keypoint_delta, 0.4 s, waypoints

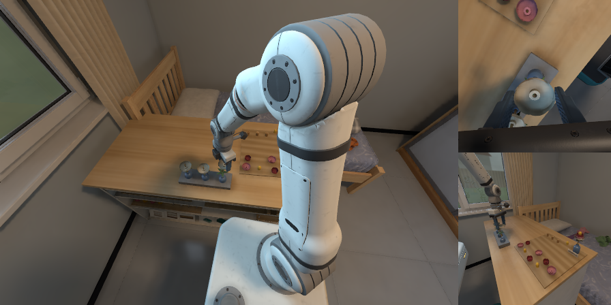R -20 591 394, 0 100 0, 51 0 -86, 57. Base. Camera 757, 0 79 61, 100 0 0

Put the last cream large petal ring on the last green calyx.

R488509493504501490494500507 B500500500
